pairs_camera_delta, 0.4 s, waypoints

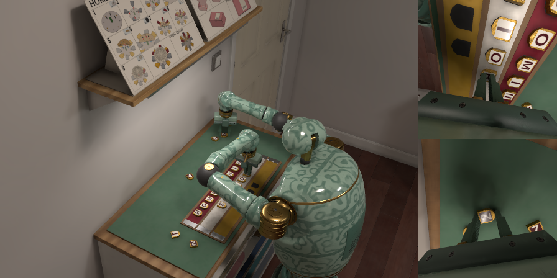R 80 -27 2320, -3 80 61, 100 5 -2, 34. L 178 148 2074, 4 71 70, -87 -33 38, 8. Base. Camera 1407, 3 -79 -61

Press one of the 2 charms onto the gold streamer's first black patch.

R: position x=+0 y=-12 z=-11 grip=-10 | L: position x=+0 y=-5 z=-5 rotation rx=-0.1 ry=-0.4 rz=-0.3 grip=+1 | base forward=+0 left=+0 turn_left=+0.0
